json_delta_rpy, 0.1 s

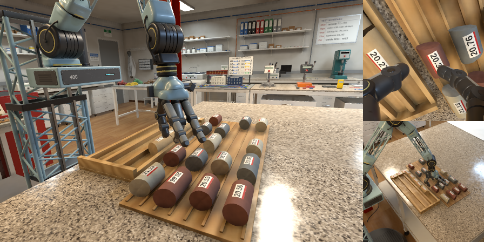R 647 -113 96, 4 -3 -100, 85 -53 4, 44, tips 0 -35 176, 30 117 164, 0 32 178, -30 123 158. Base. Camera 931 -636 301, -41 87 -27, 91 42 -3

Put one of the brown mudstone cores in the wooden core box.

{"arm": {"position": {"x": 4.8, "y": -3.0, "z": -1.2}, "rotation": {"roll": 0.0, "pitch": 0.1, "yaw": 8.1}}}
